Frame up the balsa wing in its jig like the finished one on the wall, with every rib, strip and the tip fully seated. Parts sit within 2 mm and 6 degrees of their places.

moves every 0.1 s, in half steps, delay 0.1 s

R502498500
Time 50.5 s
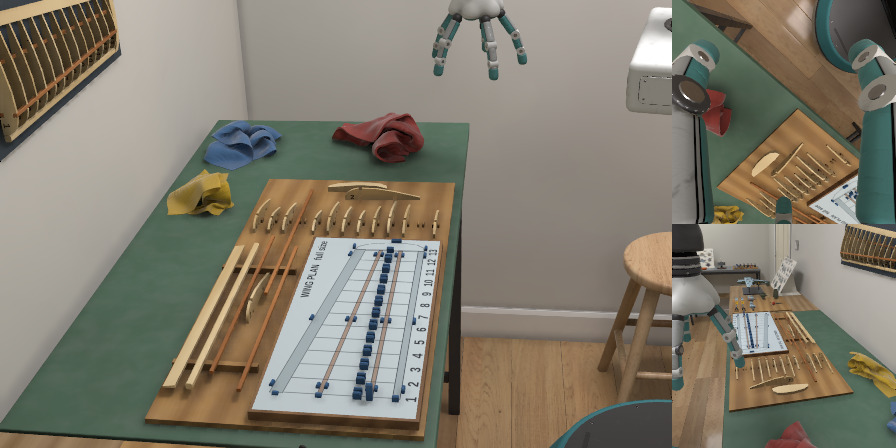C528 R559652714500600500465500406158t500410647i585472647m553573647r447573647l415472647e613515669

Ri502499499l498499499
Ri510497495l490497495
Ri519494489l481494489
Ri518494489l482494489
Ri516495489l484495489
Ri512496490l488496490
hold
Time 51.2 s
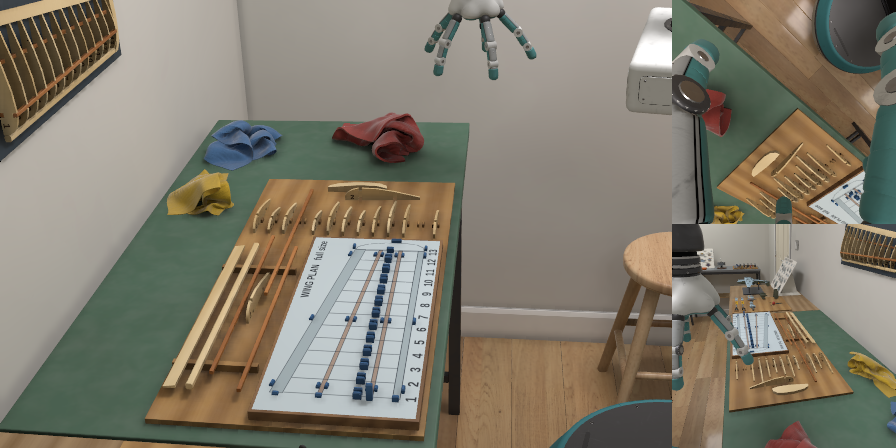C528 R559652714500600500465500406158t500410647i606465634m553573647r447573647l394465634e613515669

Ri505499496l495499496
hold
R497500476500498500500t500504500i501500500m498497500r502497500l499500500
R487502441500496500500t500507500m496494500r504494500
R480504413500494500500t500510500m494492500r506492500
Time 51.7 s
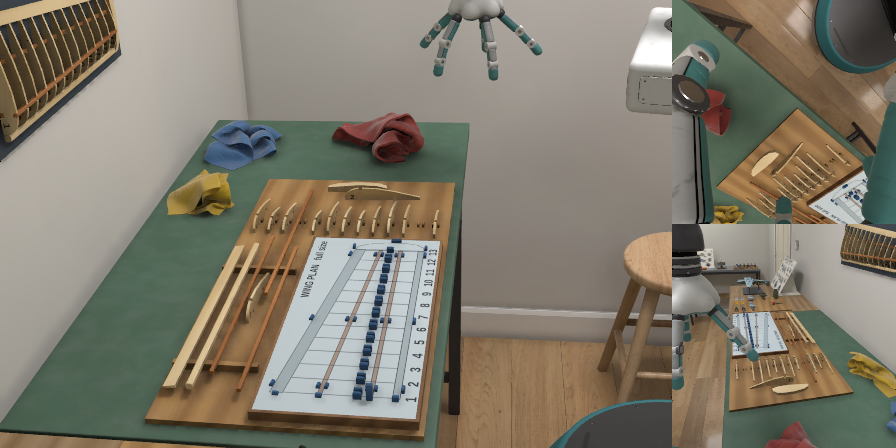C528 R558652710500600500465500406158t500412647i613463629m552571647r448571647l387463629e613514667

R477504403500494500500t500511500m494492500r506492500
R479504401500494500500t500509500m494491500r506491500
R479504401498494502500t500507500m494491500r506491500
R477504403498494502500t500505500m494491500r506491500
R477504403498492500500t500505500m493491500r507491500
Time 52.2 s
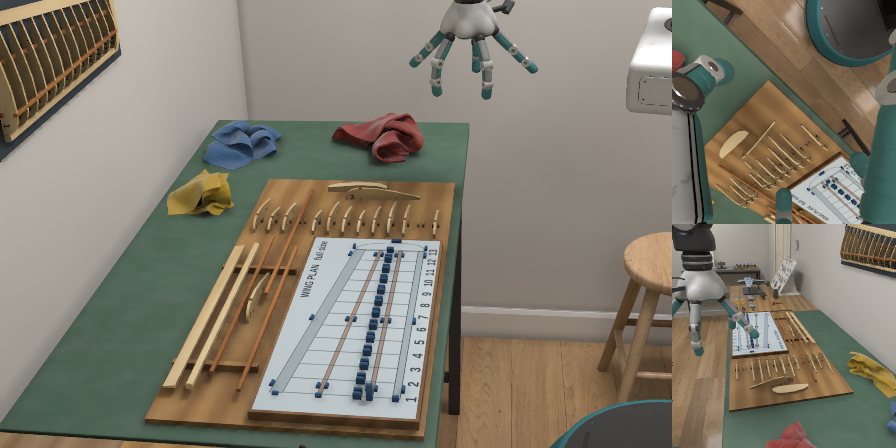C528 R552654684500600501471501404128t500427647i613464629m542558647r458558647l387464629e611513656

R477504403498492500500t500506500m493491500r507491500
R477504401498494500500t500507500m493491500r507491500
R479504401498494500500t500508500m493491500r507491500
R479504403498494502500t500508500m493491500r507491500
R477502403498494502500t500508500m493491500r507491500
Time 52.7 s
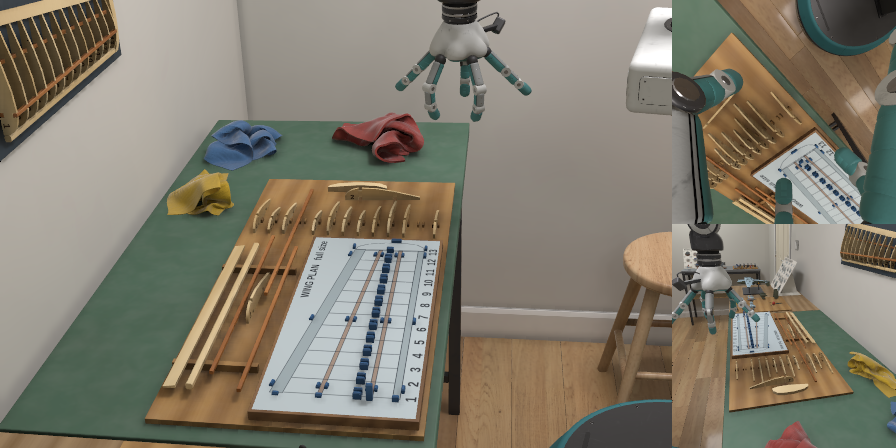C528 R545655660501600501476501403103t500435647i613464629m534546647r466546647l387464629e608513649

R477502403498492500500t500508500m493490500r507490500
R477504403498492500500t500508500m493490500r507490500
R479504405498494500500t500510500m493490500r507490500
R480502409498494500500t500511500m493490500r507490500
R482502417498494500500t500511500m493490500r507490500
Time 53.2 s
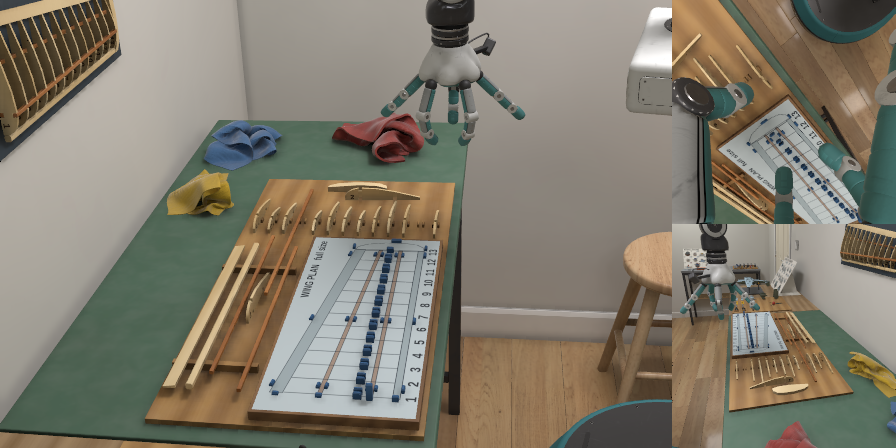C528 R538656631500600501483501401069t500450647i613464629m523531647r477531647l387464629e602516637

R487502443t500511499m493490499r507490499
R495500474498498502500t500511499m493490499r507490499
Rt500512500m493490500r507490500
Rt500512500m494492500r506492500
Rt500511500m497496500r503496500
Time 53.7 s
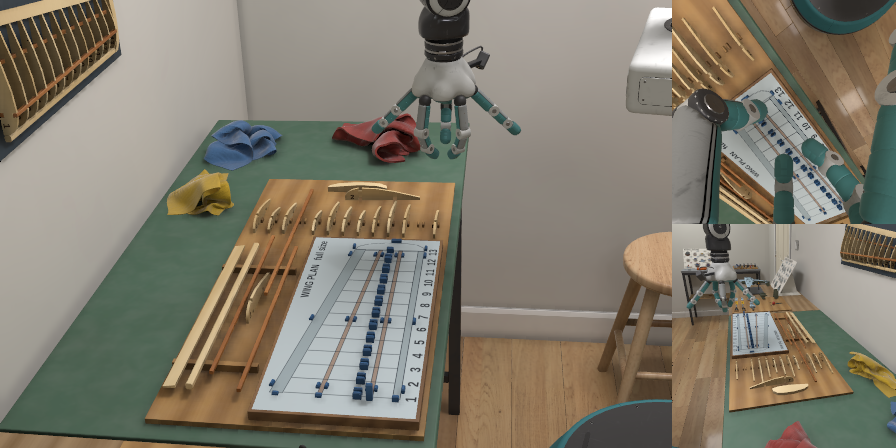C528 R536657621500600500485500401035t500467647i613464629m513517647r487517647l387464629e601517633

Rt500511500m497497499r503497499
Rt500511500
R504496504t500502498m497496498r503496498
Rt500509495i497500502m493491495r507491495l503500502
Rt500502500i500499500m500500501r500500501l500499500
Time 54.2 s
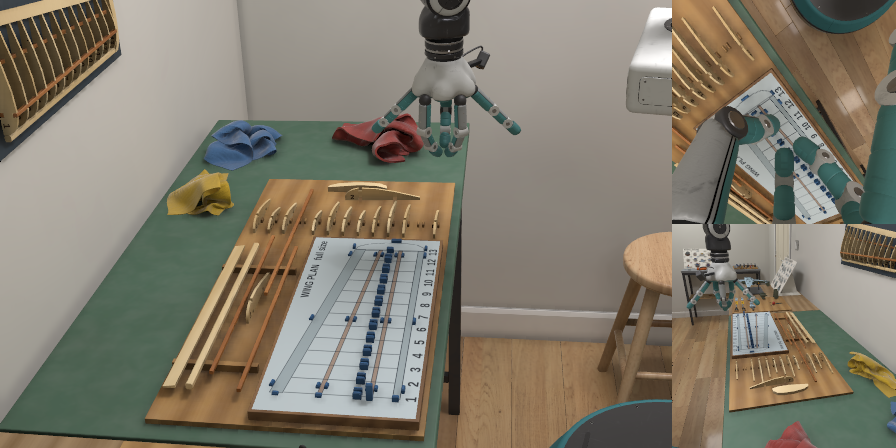C528 R536657621500600500485500401017t500480646i613464629m509512646r491512646l387464629e601517634

Rt500503499i500500499m499499499r501499499l500500499
Rt500509496i497501503m495494496r505494496l503501503
Rt500498502i501500499m502502501r498502501l499500499 B501500500
Rt500498502i501500499m501501501r499501501 B507502500
Rt500502499i499500501m497498498r503498498l501500501 B518506500
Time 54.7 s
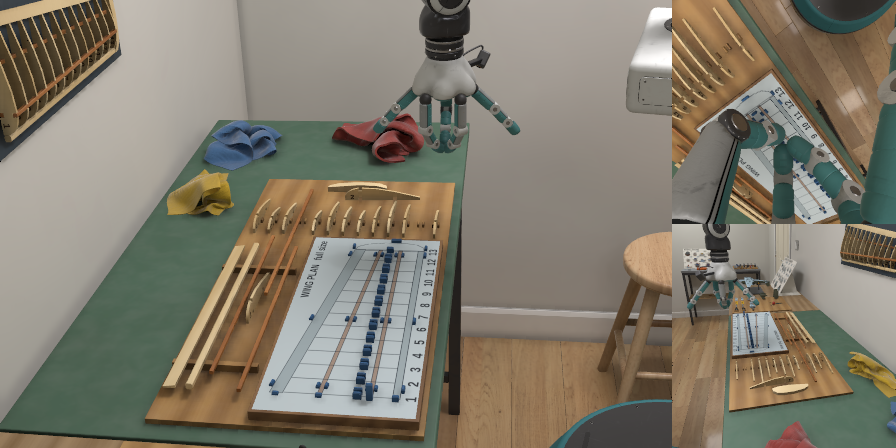C528 R536657621500600500485500401008t500487644i611464631m507508644r493508644l389464631e600517634

Rt500499501i503499497m501503501r499503501l497499497 B530509500
Ri503499497m502503502r498503502 B538512500
Rl497499497 B543513500
Ri503499497 B544513501
B541512501
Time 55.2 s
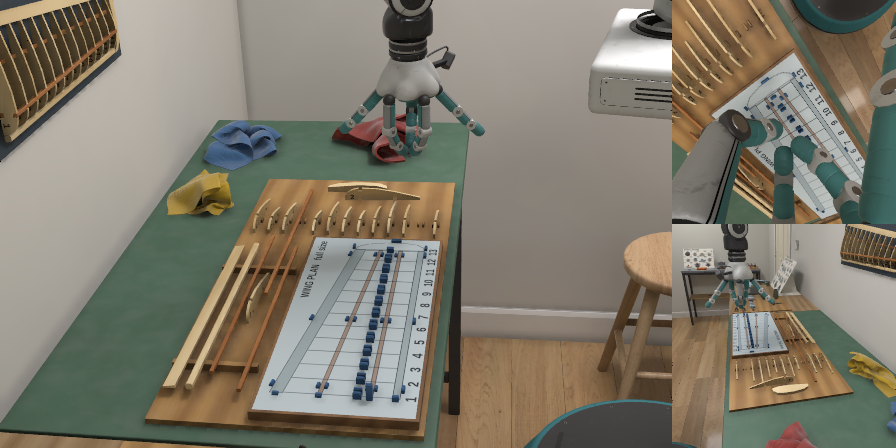C528 R516657622500600500485500401015t500484646i610464632m509512647r491512647l389464631e579517635

B533511500
B523508500
B512504500
hold
hold
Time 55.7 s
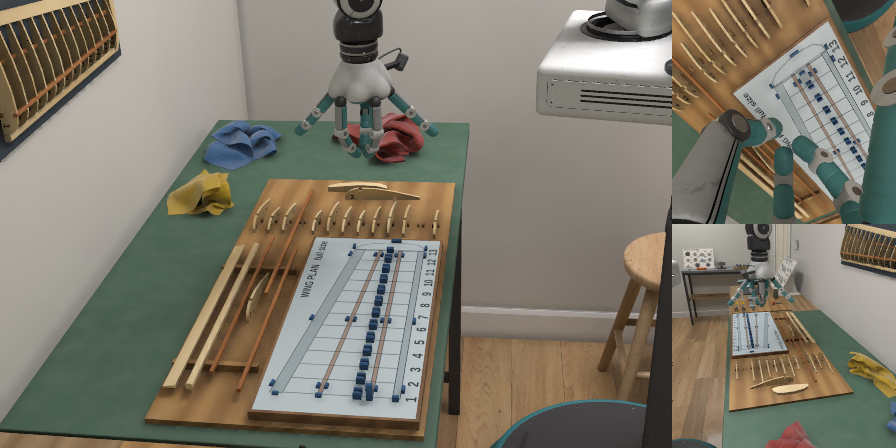C528 R503657623500600500486500401015t500484646i611464630m509512647r491512647l389464631e569516636

hold
hold
hold
hold
hold
